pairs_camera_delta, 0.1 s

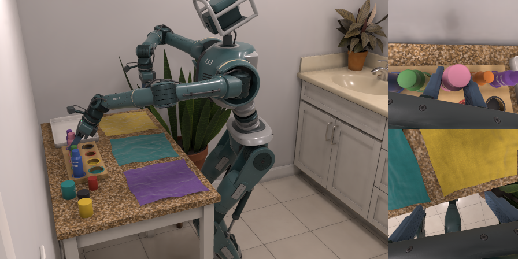R -221 -158 1909, 1 91 40, -29 -38 88, 110. L -475 62 1590, -60 77 23, -15 -39 91, 35. Base. Camera 785, -1 -91 -40

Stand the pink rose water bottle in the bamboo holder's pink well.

R: position x=+0 y=+0 z=+0 | L: position x=+1 y=+2 z=+0 rotation rx=+0.0 ry=-0.1 rz=+0.1 grip=-2 | base forward=+0 left=+0 turn_left=+0.0
